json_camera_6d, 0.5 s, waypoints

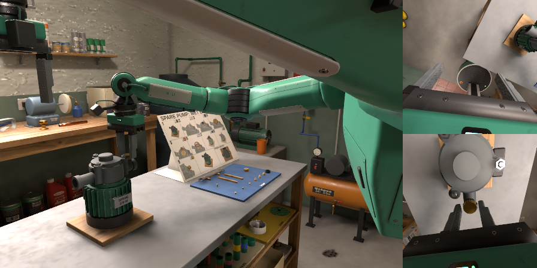R -227 59 879, 0 98 21, -86 -11 50, 35. L -293 -55 450, 1 98 21, 34 -20 92, 110. Base. Camera 1265, -1 -98 -21
{"right": {"position": [-0.227, 0.059, 0.879], "rotation": [-0.507, 0.182, -0.842, -0.862, -0.109, 0.496], "gripper": 0.035}, "left": {"position": [-0.293, -0.055, 0.450], "rotation": [-0.941, -0.064, 0.333, 0.339, -0.201, 0.919], "gripper": 0.110}, "base": [0.000, 0.000, 0.000]}

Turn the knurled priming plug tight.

{"right": {"position": [-0.226, 0.027, 0.873], "rotation": [-0.509, 0.182, -0.841, -0.861, -0.110, 0.497], "gripper": 0.033}, "left": {"position": [-0.293, -0.055, 0.450], "rotation": [-0.941, -0.065, 0.332, 0.339, -0.200, 0.919], "gripper": 0.110}, "base": [0.000, 0.000, 0.000]}
